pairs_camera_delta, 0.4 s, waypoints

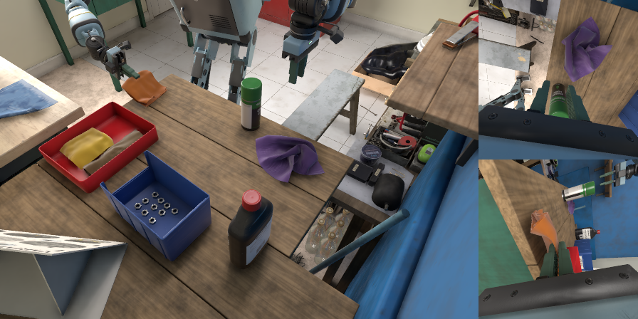R -383 -306 1188, 78 59 -20, 18 -52 -83, 4. L 159 -233 888, 1 66 75, -60 60 -53, 31. Base. Camera 750, -1 -66 -75

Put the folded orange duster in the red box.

R: position x=+7 y=-25 z=-82 rotation rx=+7.1 ry=+11.8 rz=+22.1 grip=-4 | L: position x=+0 y=+0 z=+0 | base forward=+0 left=+0 turn_left=+0.0
